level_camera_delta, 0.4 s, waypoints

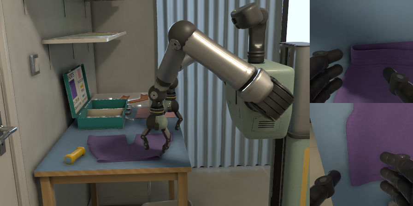R 58 519 1578, -5 100 0, -100 -5 -1, 54, tips 0 -38 145, 23 34 147, 0 34 147, -23 34 147. L -10 519 1316, -5 100 -1, -100 -5 8, 55, tips 0 39 145, 23 -33 147, 0 -33 147, -23 -33 147. Base. Camera 1352, -1 24 97, 100 3 0

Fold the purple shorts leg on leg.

R500517501500500500494t500504500i500498500m500499500r500499500 L501517501500501500494t500496500i500501500m500502500r500502500 B500500500
